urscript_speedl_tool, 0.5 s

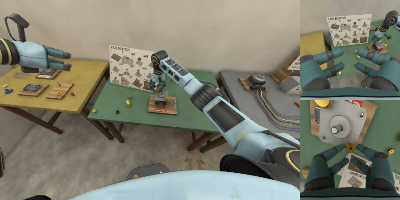R 50 504 491, 0 100 0, -98 0 -20, 28, tips 19 -22 130, 19 23 131, -19 10 127, -19 -10 128. L -301 206 349, 35 57 74, 90 0 -43, 24, tips 19 20 109, 19 -20 109, -19 -20 109, -19 20 109. Base. Camera 1443, 0 79 61, 100 0 0

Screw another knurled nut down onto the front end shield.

speedl(in_tool([0.004, 0.017, -0.001, 0.00, 0.01, -0.91]), a=5) # right
rq_move(191) # right
set_thumb([0.000, 0.001, 0.002]) # right
set_index([0.000, -0.002, -0.001]) # right
set_middle([0.000, 0.015, 0.006]) # right
set_ring([0.000, -0.017, 0.006]) # right
speedl(in_tool([0.000, 0.000, -0.001, 0.00, 0.00, 0.00]), a=5) # left
rq_move(200) # left
set_thumb([0.000, 0.000, 0.000]) # left
set_index([0.000, 0.000, 0.000]) # left
set_middle([0.000, 0.000, 0.000]) # left
set_ring([0.000, 0.000, 0.000]) # left
set_base([0.000, 0.000, 0.000])
